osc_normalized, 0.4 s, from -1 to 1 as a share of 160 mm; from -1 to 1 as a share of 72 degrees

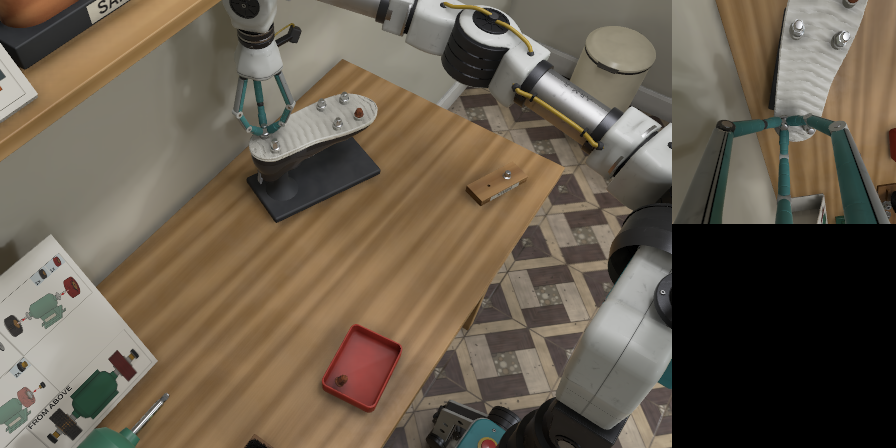R 737 -60 188, 0 0 -100, -79 61 0, 9, tips 0 -10 199, 10 5 199, -9 6 199. Base. Camera 113 537 1071, 35 -47 -81, -78 -63 3

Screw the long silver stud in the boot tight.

[0.003, 0.003, -0.001, -0.001, 0.003, -0.650, 1.00, 0.000, 0.000, 0.000, 0.000, 0.000, 0.000, 0.000, 0.000, 0.000, 0.000, 0.000, 0.000]
